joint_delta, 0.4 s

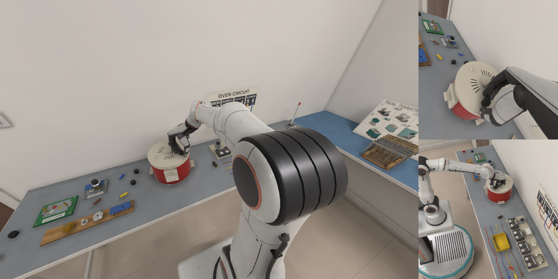R joints 5 -1 112 18 51 -70, 587 51 176, -1 -1 -100, 84 54 -1, 33, tips 21 40 176, 34 94 178, 9 93 178, -14 57 94, -31 56 84. Torso joints 384. Camera 21 123 682, 73 -30 -61, -38 -92 0

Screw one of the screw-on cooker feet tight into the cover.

R542608375492768085501t500500500m500501500r500500500l501500500
